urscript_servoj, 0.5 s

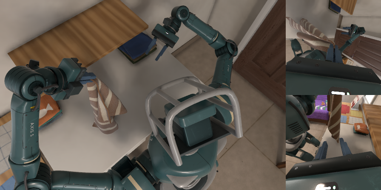R joints 79 64 -48 102 144 -84 -64, 382 -180 1148, -15 88 -46, 93 28 24, 40. L joints 132 42 -69 81 -40 98 68, 347 124 1342, 8 -67 -74, -4 -74 67, 3. Torso joints 322. Base. Camera 2 221 1891, 32 -29 -90, -66 -75 1
servoj([1.3790, 1.1087, -0.8347, 1.7852, 2.5174, -1.4688, -1.1181]) # right
rq_move(163) # right
servoj([2.3001, 0.7348, -1.2120, 1.4198, -0.6977, 1.7080, 1.1949]) # left
rq_move(249) # left
set_torso([0.322])
set_base([0.000, 0.000, 0.0000])

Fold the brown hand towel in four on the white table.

servoj([1.3096, 1.1631, -0.8351, 1.8696, 2.5246, -1.3684, -1.1015]) # right
servoj([2.3378, 0.7538, -1.2721, 1.4286, -0.6682, 1.6823, 1.5021]) # left
rq_move(255) # left
set_base([0.000, 0.000, 0.0001])
